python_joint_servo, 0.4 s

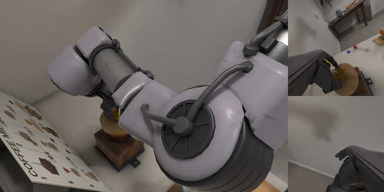R joints -43 117 121 20 -28 99, 487 -386 1169, 0 0 -100, 100 0 0, 96, tips 15 -12 123, 26 105 124, 5 106 125, -16 106 122, -40 102 103. L joints -14 48 96 81 -63 -68, 353 430 936, 0 0 -100, -47 88 0, 20, tips 15 -23 124, 23 -71 125, 5 -45 62, -12 -43 56, -28 -40 51. Torso joints 725. Base. Camera -80 621 1455, 60 -38 -70, -52 -85 2
right.servo_j([-0.743, 2.040, 2.113, 0.354, -0.486, 1.730])
right.gripper.move(0.096)
right.move_thumb(0.015, -0.012, 0.123)
right.move_index(0.026, 0.105, 0.124)
right.move_middle(0.005, 0.106, 0.125)
right.move_ring(-0.016, 0.106, 0.122)
right.move_little(-0.040, 0.102, 0.103)
left.servo_j([-0.239, 0.839, 1.683, 1.419, -1.097, -1.188])
left.gripper.move(0.020)
left.move_thumb(0.015, -0.023, 0.124)
left.move_index(0.023, -0.071, 0.125)
left.move_middle(0.005, -0.045, 0.062)
left.move_ring(-0.012, -0.043, 0.056)
left.move_little(-0.028, -0.040, 0.051)
torso.move(0.725)
base.move(0.000, 0.000, 0.000)

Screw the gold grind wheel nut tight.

right.servo_j([-0.743, 2.039, 2.113, 0.354, -0.485, 1.730])
left.servo_j([0.092, 0.641, 1.443, 1.247, -1.782, -1.874])
left.gripper.move(0.005)
left.move_thumb(0.017, -0.037, 0.121)
left.move_index(0.022, -0.055, 0.122)
left.move_little(-0.027, -0.040, 0.051)
